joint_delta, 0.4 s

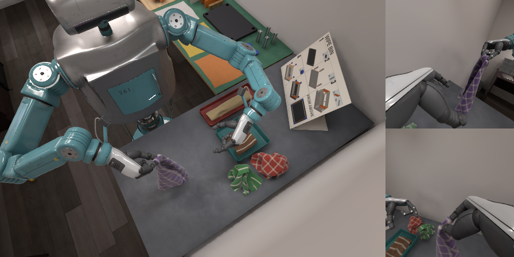R joints 78 49 -56 124 67 -62 86, 473 -66 1162, -3 71 -71, 100 5 0, 0, tips 16 42 123, 17 52 124, 7 45 63. L joints 57 47 -39 90 112 -70 11, 491 155 1085, -44 -67 -60, -83 55 -1, 52, tips 15 -1 124, 15 -92 125, 6 -43 74. Torso joints 335. Base. Camera 719 -42 1781, -40 19 -90, 52 86 -5

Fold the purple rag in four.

R514489504511507483514500t502521490i504481491m500500500 L428499523491531554490488t500492500i500509500m500500500 B500500500
